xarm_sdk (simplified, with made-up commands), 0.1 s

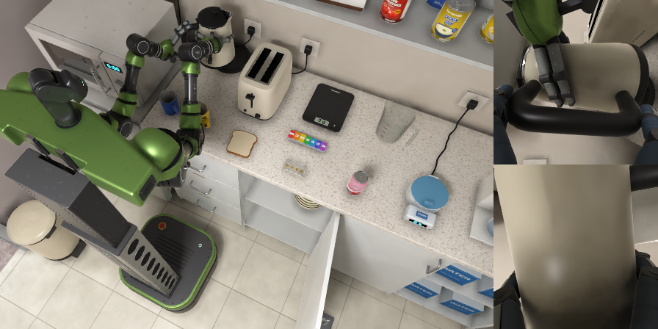R 792 20 1271, 82 39 -42, -40 91 7, 126, tips 0 -79 143, 12 77 144, -12 78 143. L 721 95 1260, 82 -57 -8, -7 4 -100, 126, tips 0 96 131, 12 -91 136, -12 -93 134. Camera -250 -678 2430, 41 22 -88, 45 -89 -1
right.set_servo_cartesian([792.3, 19.7, 1271.0, 170.6, 65.1, -164.8])
right.set_gripper_position(850)
right.move_thumb(0.0, -78.6, 142.8)
right.move_index(11.5, 77.1, 144.3)
right.move_middle(-11.5, 78.3, 143.2)
left.set_servo_cartesian([720.5, 94.7, 1260.2, -94.5, -0.5, -124.7])
left.set_gripper_position(850)
left.move_thumb(0.0, 96.0, 131.5)
left.move_index(11.5, -90.7, 135.5)
left.move_middle(-11.5, -93.1, 134.3)

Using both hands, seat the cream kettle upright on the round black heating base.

right.set_servo_cartesian([834.1, 18.2, 1243.7, 171.5, 65.4, -161.5])
right.set_gripper_position(839)
right.move_thumb(0.0, -51.2, 151.0)
right.move_index(11.5, 57.6, 150.2)
right.move_middle(-11.5, 59.3, 150.0)
left.set_servo_cartesian([762.4, 88.7, 1233.2, -93.6, 0.0, -122.2])
left.move_thumb(0.0, 90.3, 135.4)
left.move_index(11.5, -91.4, 135.2)
left.move_middle(-11.5, -92.0, 134.4)
